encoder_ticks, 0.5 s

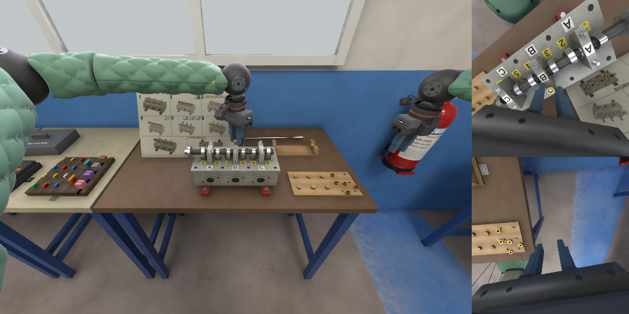R joints -23 115 13 110 108 -71 17, 653 -563 152, 0 0 -100, 14 -99 0, 28. L joints 103 30 -98 110 -80 84 -147, 692 -3 162, 0 0 -100, 72 70 0, 21. Torso joints 562. Base. Head 0 39. Camera 147 -4 531, 77 0 -64, 0 -100 0
1784,3356,2198,3301,3275,1236,2242,28,3220,2389,930,3296,1134,3007,370,21,562,0,0,2048,2048,2492

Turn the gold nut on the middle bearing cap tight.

1784,3356,2198,3301,3274,1237,2242,28,3256,2385,888,3295,1156,2978,1066,21,562,0,0,2048,2048,2492
